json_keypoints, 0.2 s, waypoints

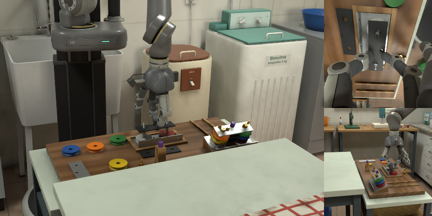R 594 209 895, 0 1 -100, -98 -20 0, 14, tips 0 -20 176, 30 95 176, 0 18 178, -30 95 176. Camera 1827 -81 1439, -90 22 -37, 23 97 3
{"arm": {"points": [594.5, 207.9, 1015.5, 611.0, 212.3, 895.4, 577.3, 205.5, 895.5], "thumb": [0.0, -20.2, 175.5], "index": [30.3, 95.3, 175.6], "middle": [0.0, 17.5, 177.9], "ring": [-30.3, 95.1, 176.0]}}

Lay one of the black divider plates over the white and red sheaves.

{"arm": {"points": [594.1, 208.6, 988.0, 610.6, 212.1, 868.1, 578.6, 205.6, 867.9], "thumb": [0.0, -21.7, 175.1], "index": [30.3, 117.6, 162.8], "middle": [0.0, 19.0, 176.9], "ring": [-30.3, 115.7, 164.7]}}
